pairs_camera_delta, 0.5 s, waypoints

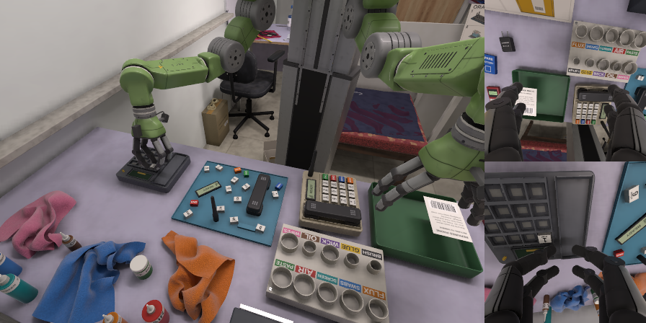R -269 5 742, 2 90 45, 94 13 -32, 23, tips 19 -21 145, 18 18 145, -18 19 145, -18 -18 145. L 332 78 438, 3 74 67, -97 -13 18, 126, tips 18 74 147, 18 -74 147, -18 -74 147, -18 74 147. Base. Camera 579, -3 -74 -68

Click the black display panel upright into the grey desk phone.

R: position x=+82 y=+59 z=-69 rotation rx=-2.1 ry=+10.2 rz=+16.2 grip=+4 thumb thumb_x=+0 thumb_y=-1 thumb_z=+1 index index_x=+0 index_y=+4 index_z=+2 middle middle_x=+0 middle_y=+3 middle_z=+1 ring ring_x=+0 ring_y=-3 ring_z=+1 | L: position x=+2 y=-1 z=+0 rotation rx=+0.0 ry=+0.5 rz=+0.5 | base forward=+0 left=+0 turn_left=+0.0
